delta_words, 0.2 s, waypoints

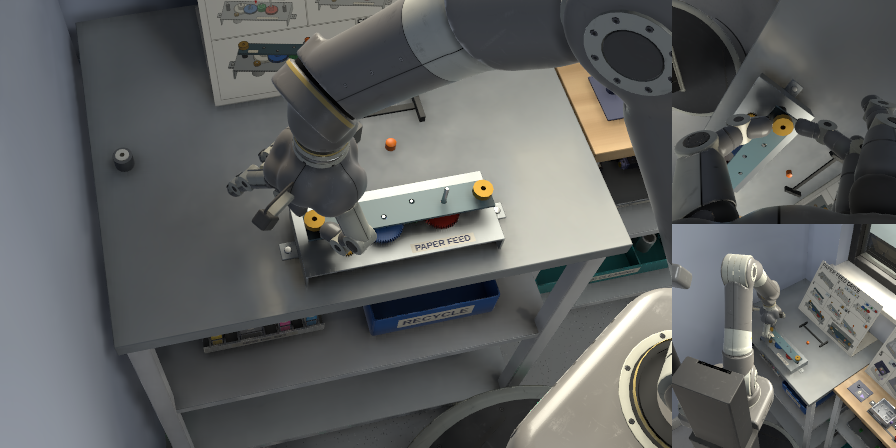R 6 940 524, -3 100 3, -75 -4 66, 27, tips 0 -27 157, 30 104 172, 0 23 160, -30 107 171. Base. Camera 1004, 3 87 49, 100 -4 0

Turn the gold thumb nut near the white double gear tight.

R right 1 near 1 ccw 26 open 1t500500500i500516489m500500499r500514489 B500500500
